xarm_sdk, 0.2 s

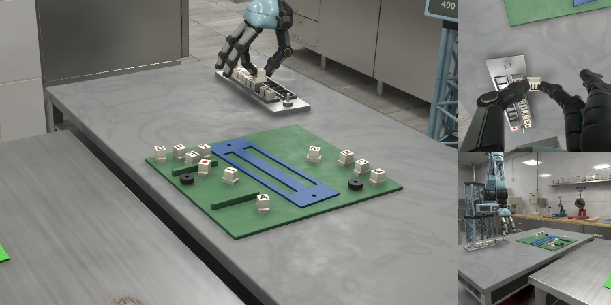R 514 -362 116, 11 -6 -99, 85 -51 12, 16, tips 0 -21 175, 30 94 176, 0 18 177, -30 95 176. Camera 1883 733 702, -68 -60 -42, -66 75 2
arm.set_servo_cartesian([514.5, -362.2, 116.2, 172.9, -0.3, 59.1])
arm.set_gripper_position(87)
arm.move_thumb(0.0, -20.8, 175.0)
arm.move_index(30.3, 94.4, 175.9)
arm.move_middle(0.0, 18.0, 177.1)
arm.move_ring(-30.3, 95.0, 175.9)

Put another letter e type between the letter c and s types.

arm.set_servo_cartesian([474.6, -392.5, 113.1, 172.9, -0.3, 66.1])
arm.set_gripper_position(4)
arm.move_thumb(0.0, -1.8, 167.0)
arm.move_index(30.3, 94.5, 175.8)
arm.move_middle(0.0, -10.1, 164.1)
arm.move_ring(-30.3, 94.7, 176.0)
